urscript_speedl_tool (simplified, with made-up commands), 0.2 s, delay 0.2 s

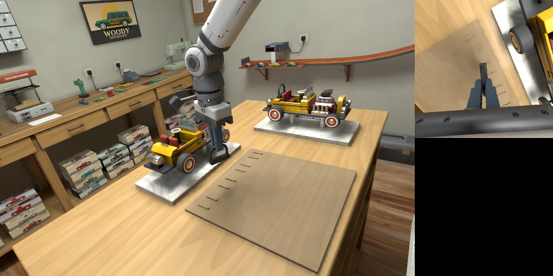R -19 302 573, 0 100 0, -48 0 88, 6. Camera 451, -7 43 90, 99 15 0

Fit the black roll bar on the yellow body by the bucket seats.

speedl(in_tool([0.184, 0.139, -0.109, 0.00, 0.00, 1.54]), a=5)
rq_move(255)
